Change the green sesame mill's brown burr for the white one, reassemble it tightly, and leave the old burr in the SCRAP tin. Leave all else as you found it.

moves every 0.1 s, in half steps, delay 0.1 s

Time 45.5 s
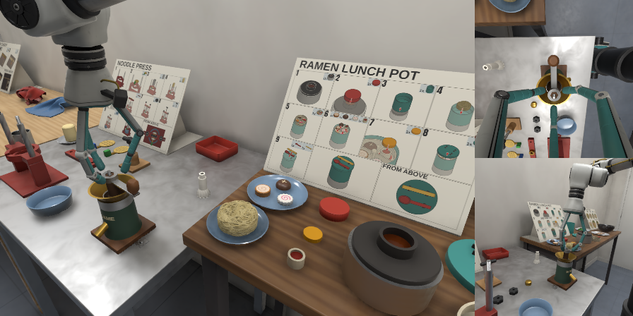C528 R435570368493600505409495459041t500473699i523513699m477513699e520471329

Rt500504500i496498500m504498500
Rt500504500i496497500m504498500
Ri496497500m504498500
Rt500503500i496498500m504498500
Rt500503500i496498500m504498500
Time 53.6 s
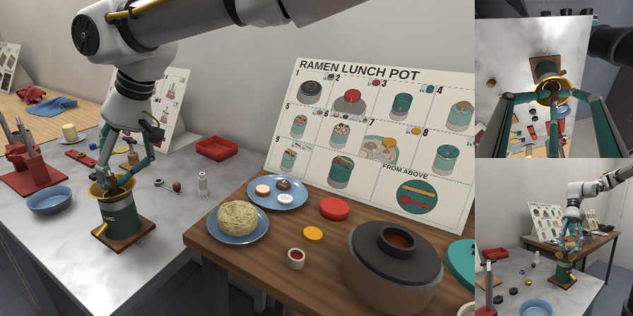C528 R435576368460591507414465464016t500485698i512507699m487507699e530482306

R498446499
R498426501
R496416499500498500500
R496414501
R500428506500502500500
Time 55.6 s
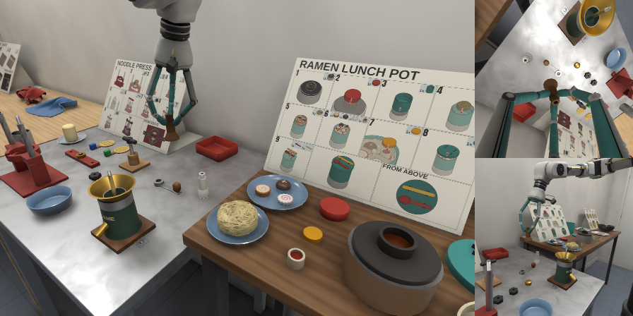C528 R457561416481597517410476537016t500485698i513507699m488507699e520468329

R535526584503546495500
R535528584503546495500e458522544
R535530586503548495500e454524543
R535530586505548495500e448526547
R536538590505548497500e441532551
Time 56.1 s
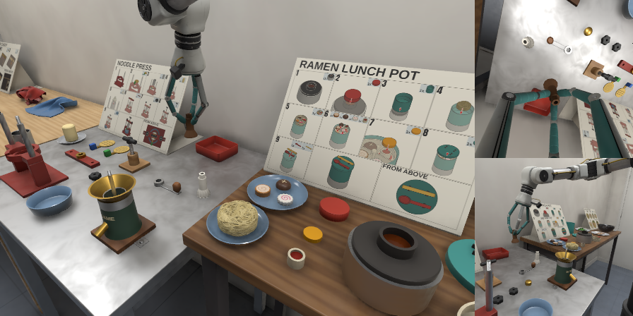C528 R466567435491597522428478566016t500485698i513507699m488507699e511472339

R537540592507546496500
R539544591508544498500
R536544588508540498500
R530544575508534498500
R524542560506526498500
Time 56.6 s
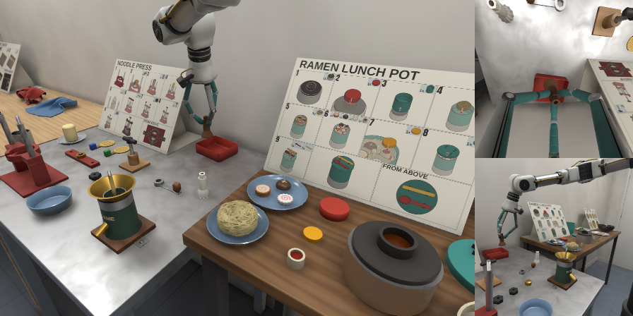C528 R475577456501596527454476586016t500485698i513507699m488507699e496481350

R516536537506518498500m518493493
R508528521
R502516508503506497500
R499506502
hold
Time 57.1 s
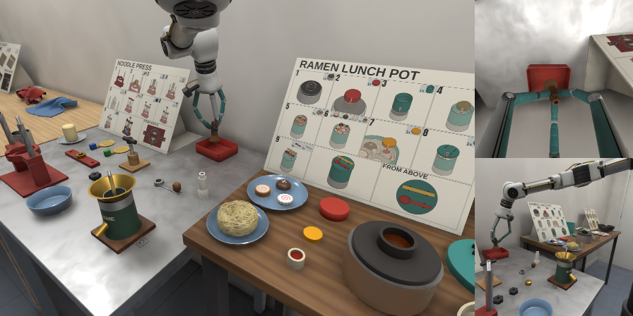C528 R479585465505596529466474590016t500485698i513507699m488508699e483488355

hold
hold
hold
Ri479489491m516491494
hold
hold
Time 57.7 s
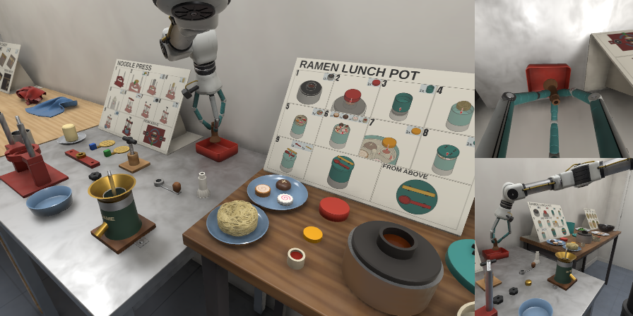C528 R479585465506595530466474591016t500485698i513507699m488508699e483488355

R499502496503500503500
R501510496505500505500
R502526493508500508500
R501538496510500508500e507524488
R501544496
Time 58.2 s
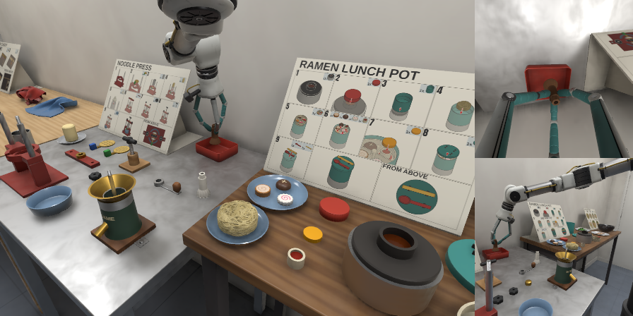C528 R480588465503594533467470590016t500485698i513507699m488508699e485489354

R497542497
R496532499
R496522499
R498510499
hold
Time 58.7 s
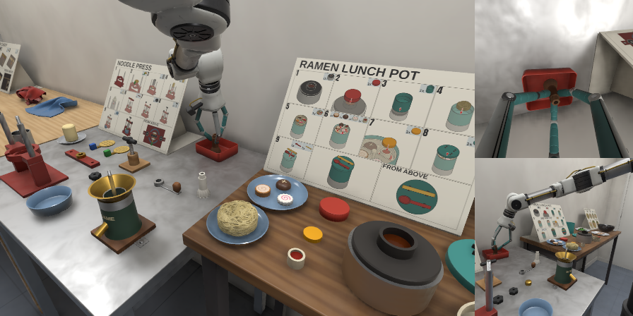C528 R480596465501594535468467589016t500485698i513507699m488508699e483494353

R497500497500500500500
hold
Rt501512496
Rt501509497i484491493m513494495
R498498499t500503499i495497498m504498499
R498496499t500499500i501500500m499500500
Ri501500500m499500500
Rt500498500i501500500m499501500
Rt500498500i501501500m498501500
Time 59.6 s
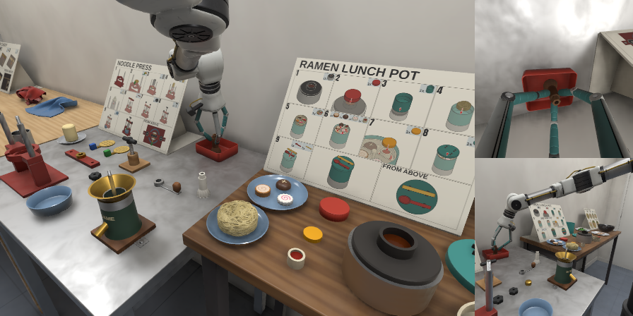C528 R480596465501594535468467589021t500484699i515509700m486509699e483495353

R498494499t500494500i506503500m495503500
R497486497t500493501i507504500m493504501
R497476497t500494501
R497460497m497501500
R498450492t500498500m498500500
R495448472
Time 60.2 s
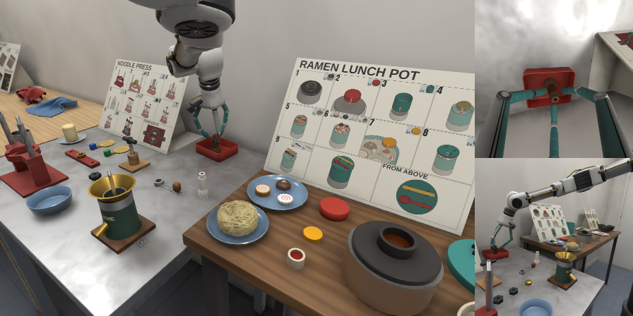C528 R480593465501594535468467589037t500475700i522513700m479513700e485493352

R492454448501500498500e578464460
R489462420503502497500e596466441
R487472396503502497500e599474428
R483480382503504497500e592486419
R483486376505504497500e583494418
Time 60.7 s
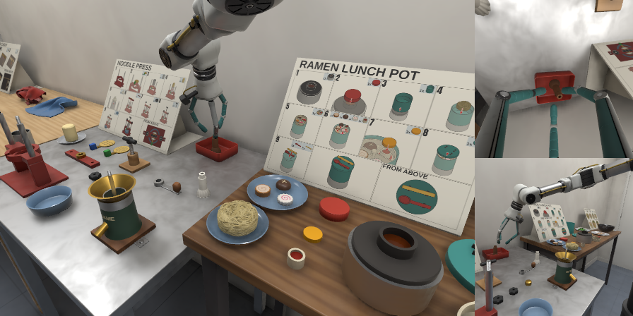C528 R479584453503593537468466589038t500474699i522513700m478513700e503486343

R481494375505504497500
R481498375505502497500
R481502377503502495500
R482504379503502495500
R484506386503504495500e538516426
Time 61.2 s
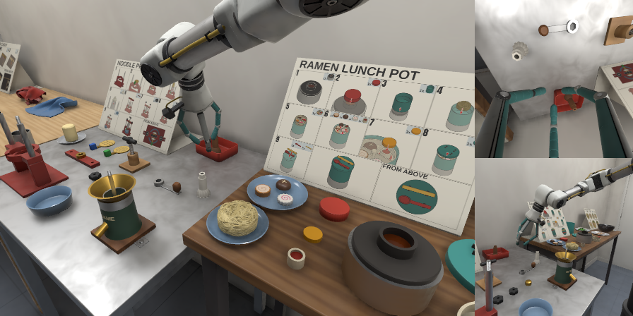C528 R476582426507591541469463588039t500474699i522513700m478513700e519486324

R485506398503504497500e531514432
R487508414503502497500e524512444
R490510430
R493510450
R493510467
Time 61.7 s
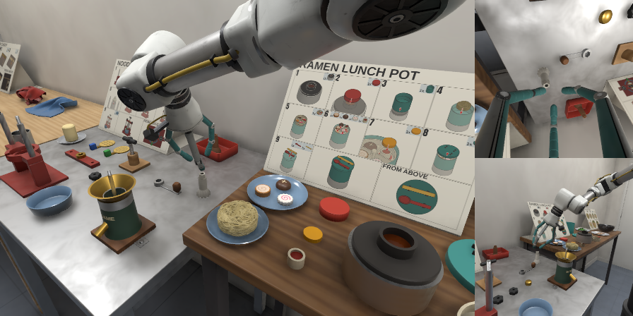C528 R474584404511590543470462587039t500474699i522513700m478513700e526490310

R495506483
hold
hold
hold
hold
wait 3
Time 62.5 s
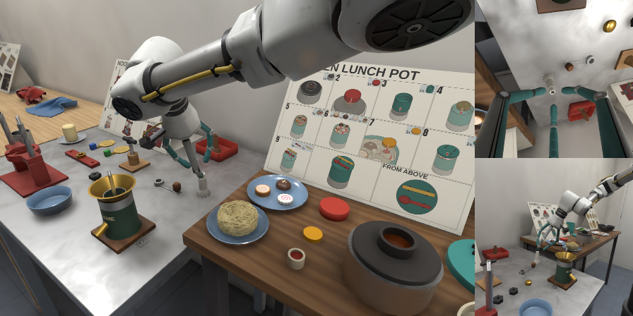C528 R474585400510590543470462587039t500474699i522513700m478513700e527491308

hold
R498498501
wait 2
R502504506
R503512512
R504526515
R504538515
R503544510
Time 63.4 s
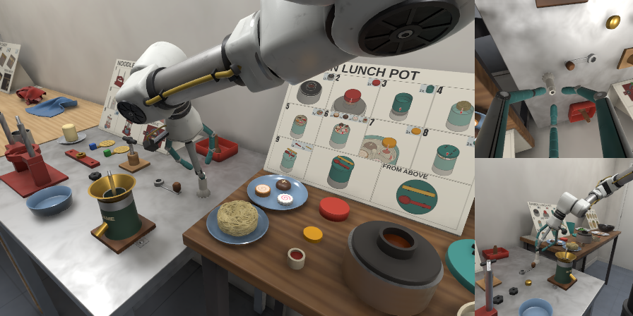C528 R475588402510590543470462587039t500474699i522513700m478513700e526492308

R501544504
R499534502
R498524501t500503500i497498500m503499500e496510499
R498512501t500505500i495497500m505497500e498502501
Rt500505500i495497500
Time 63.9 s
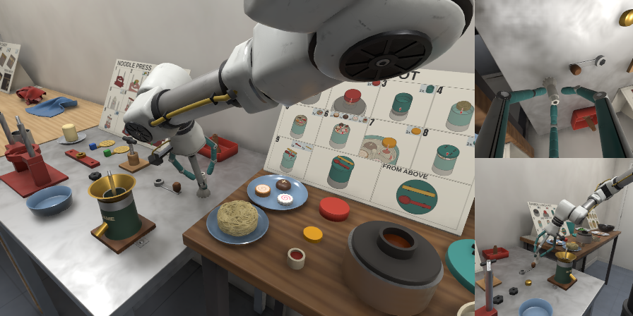C528 R476597403510590543470462587035t500476699i521512700m479512700e524497309

Rt500505500i495497500m505497500
R498498499502502499500t500505500i495497500m505497500
Rt500505500i495497500m505497500
R498498499500500500500t500501500i495497500m505497500
Rt500503499i495497498m505497498
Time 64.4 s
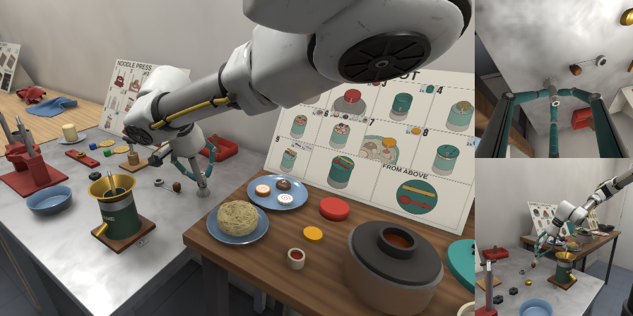C528 R476597403511589543471461587020t500483700i514508700m486508700e524497309

Rt500509497i488494495m512493495
Rt500515495i482490492m519490492
Rt500515495i481490492m520489492
Rm520489491
R498496501t500508497i487493495m514492494
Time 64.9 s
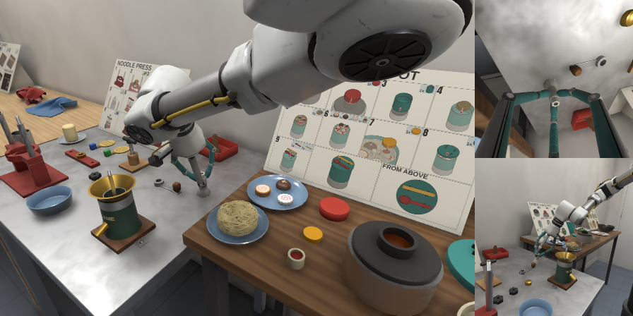C528 R476597403510590543470462587017t500485699i512507699m487508700e524497309

R498486501
R498472499499498498500
R493456496497490497500
R488446493493480496500
R482440486491472496500t500510497i486494494
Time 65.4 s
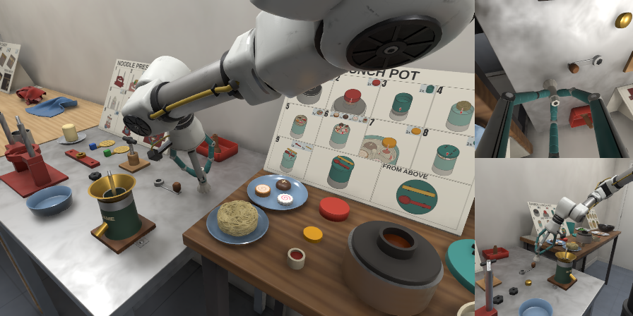C528 R475592403510590543467463587017t500484699i513506699m487507699e525495309

R476438480488464495500t500512497i484493494m516491494e519428509
R470440473488460495500t500513496i482491493m518489493
R466444474486458495500
R466450472486458495500t500513495i481491492m519489492
R466454474488456495500
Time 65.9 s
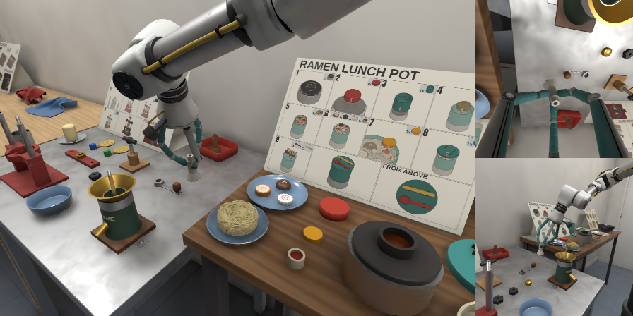C528 R469580398502593537443471577016t500485699i512506699m487507699e528481311

R466458472489456497500
R466460472489456499500
R466462474489456499500
R466462474491456498500
R466464474494456500500e501448504
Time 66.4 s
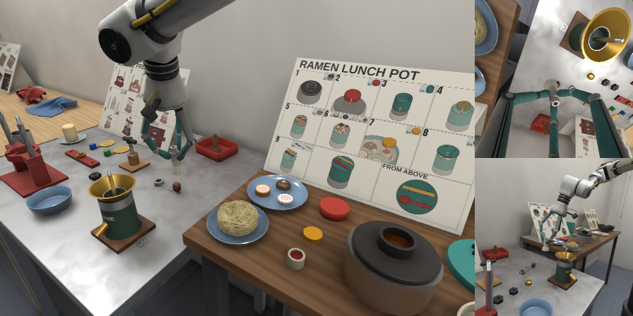C528 R462572391493596529420478555016t500485698i512507699m487507699e529469313

R466466472494454500500
R466466472494454502500
R466468472494454502500
R464466472497456503500
R463468471497456503500
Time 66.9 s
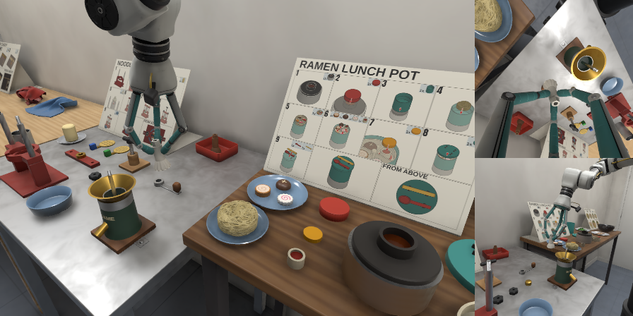C528 R454565385484596521406479525016t500485698i512507699m487507699e529459314

R461468469497456505500
R461468469497456505500e496460501
R458468468499456504500e498464499
R458468466500456506500e496466499
R455470464502458506500e499474496
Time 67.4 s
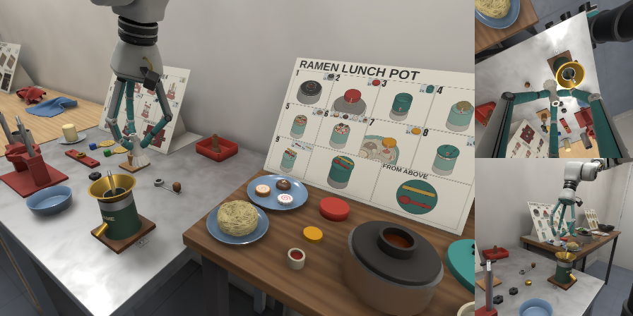C528 R446558377475596513403476493016t500485698i512507699m487507699e528451315

R457472464502462506500e499478496
R458480466502468506500e496486501
R463486471500472506500e498492501
R471494477499480504500
R479500485501486502500
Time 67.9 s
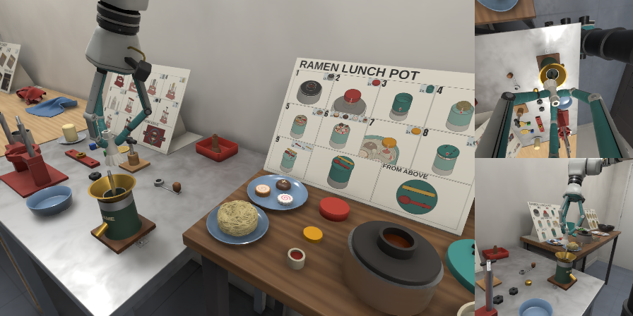C528 R437553369468595507409472468016t500485698i512507699m487507699e527446316

R487502491
hold
hold
hold
Rt500512497i480491492m520489492
hold
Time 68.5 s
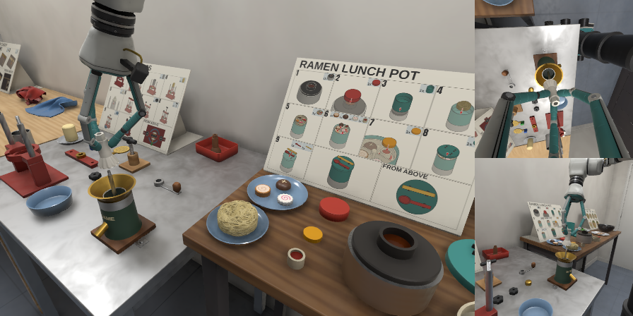C528 R435554368468594506411472464016t500485698i512507699m487507699e527447316

hold
hold
hold
R498502499499500502500
R498506501497500505500
R498510501496500507500
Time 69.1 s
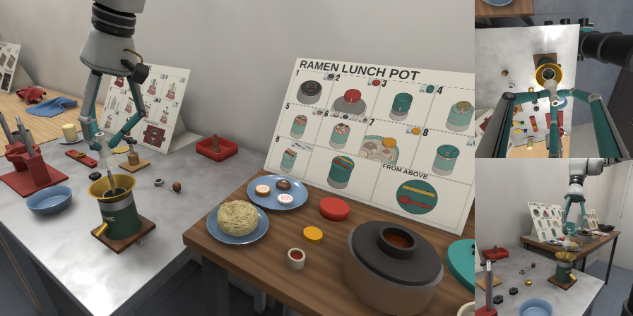C528 R435554368467594505411471464016t500485699i512507699m487507699e527447316

R498512501496500507500
R498512501
R498510499
R498510499
R498510499
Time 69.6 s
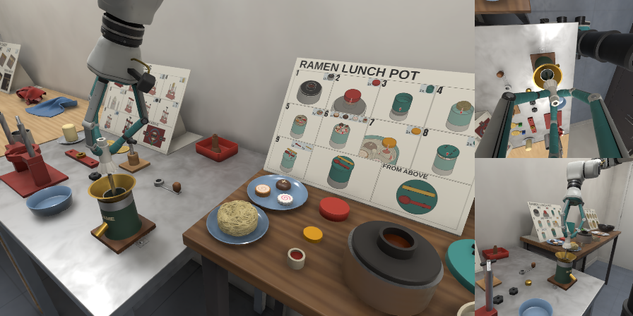C528 R435557368463593503413466465016t500485699i512507699m487507699e528450316

R498510499
R498510501
R496510501
R496510501
hold
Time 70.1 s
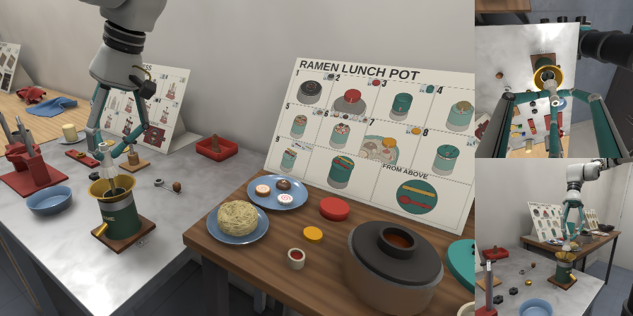C528 R435559368463593503413467465016t500485699i512507699m487507699e528452316

hold
hold
R496510499
R496526499
R498546499
R498556499e498538507
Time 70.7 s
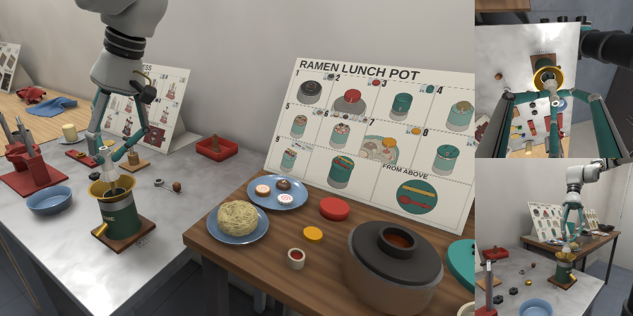C528 R435562368463593503412467465016t500485699i512507699m487507699e527454317

R498560499e496536509
R496554499
R496540501
R498528501t500509497i485494494m515492494
R498514501t500503499i495498498m505497498
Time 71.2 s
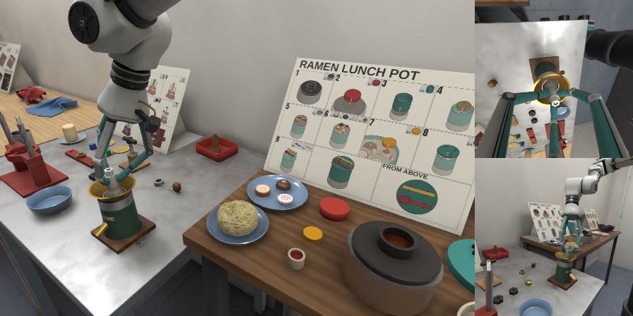C528 R435574368463593503413466465016t500485699i512507699m487507699e526462319

Rt500499500i501500500m499500500
Rt500499500i501500500m499500500
Rt500498500i501501500m498500500
Rt500498500i501501500m498501500
Rt500494500i505504500m495503500
Rt500493500i507505500m493504500
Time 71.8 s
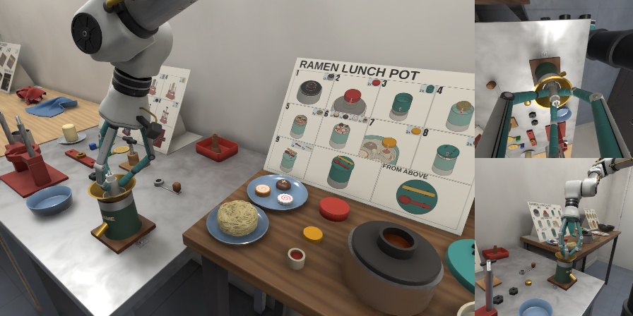C528 R435576368463593503413467465023t500482699i515508700m485509699e526463319

hold
hold
hold
hold
R498486499t500499501
R498472499
